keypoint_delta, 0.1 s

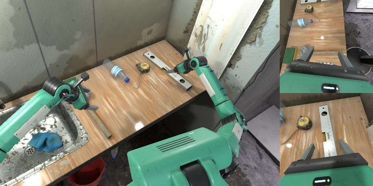R 311 955 970, -46 75 49, 74 1 68, 85. L -134 796 578, 47 79 40, 48 16 -86, 85. Camera 1925, 8 78 62, 99 -10 0

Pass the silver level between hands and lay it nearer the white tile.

R503460472499501498499501499 L500500500
